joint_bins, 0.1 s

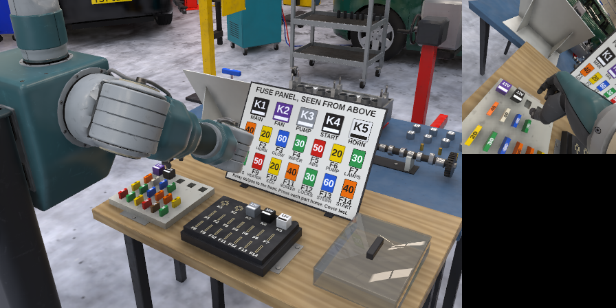R joints 57 -4 -85 78 20 -84 82, 521 207 943, 0 0 -100, 100 1 0, 23, tips 15 20 124, 15 73 126, 6 44 74, -10 41 66, -22 40 59. Torso joints 833. Base. Camera -364 -674 1610, 70 53 -47, 59 -81 -4

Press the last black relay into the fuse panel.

125 121 127 116 125 134 128 63 128 128 128 128 128 128 128 128 128 128 128 128 128 128 128 128 128 128 128
